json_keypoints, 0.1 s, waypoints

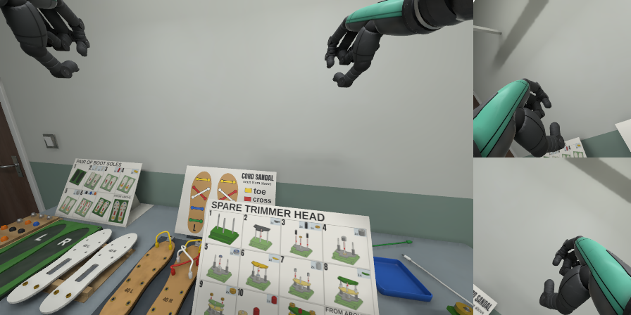R 478 -231 584, 75 0 -66, 66 0 75, 15, tips 18 26 107, 18 68 108, 6 43 75, -10 40 66, -21 39 60. L 475 232 586, 76 0 -65, -65 0 -76, 15, tips 17 -25 107, 17 -68 108, 7 -43 75, -10 -40 66, -21 -39 60. Base. Head -5 8. Camera 147 -8 504, 96 -9 -26, -9 -100 1
{"right": {"points": [388.2, -230.7, 663.8, 466.5, -230.6, 571.2, 489.5, -230.5, 597.2], "thumb": [17.5, 26.0, 106.6], "index": [17.6, 68.2, 108.1], "middle": [6.1, 43.2, 74.6], "ring": [-9.7, 40.2, 65.9], "little": [-21.0, 39.2, 59.8]}, "left": {"points": [383.8, 231.5, 664.4, 463.0, 231.8, 572.5, 486.1, 231.8, 599.1], "thumb": [17.1, -25.5, 106.6], "index": [17.2, -68.1, 107.7], "middle": [6.5, -43.3, 74.5], "ring": [-9.9, -40.1, 66.1], "little": [-21.4, -39.5, 59.5]}, "base": [0.0, 0.0, 0.000], "head": [-0.092, 0.144]}

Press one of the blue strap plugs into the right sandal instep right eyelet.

{"right": {"points": [389.0, -230.6, 662.4, 468.2, -230.8, 570.6, 490.9, -230.7, 596.6], "thumb": [17.4, 25.8, 106.6], "middle": [6.0, 43.2, 74.6], "ring": [-9.8, 40.1, 65.6], "little": [-21.6, 39.3, 59.4]}, "left": {"points": [385.0, 231.0, 664.2, 464.1, 231.7, 572.3, 487.3, 231.4, 599.0], "thumb": [16.8, -25.3, 106.6], "index": [16.7, -68.1, 107.6], "middle": [6.5, -43.3, 74.6], "ring": [-10.0, -40.3, 65.6], "little": [-21.2, -39.5, 59.6]}, "base": [28.8, -81.0, 0.095], "head": [-0.095, 0.144]}
